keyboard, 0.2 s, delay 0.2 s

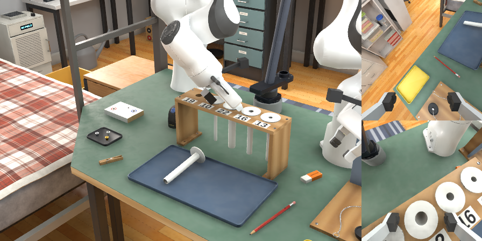R 127 590 1216, 59 79 14, 29 -5 -96, 70. L 318 521 834, -68 71 -16, 1 23 97, 80. Camera 1467, -2 47 88, 100 3 0

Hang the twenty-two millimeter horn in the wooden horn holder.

R> a20 r17 s14 k2 q4 j3
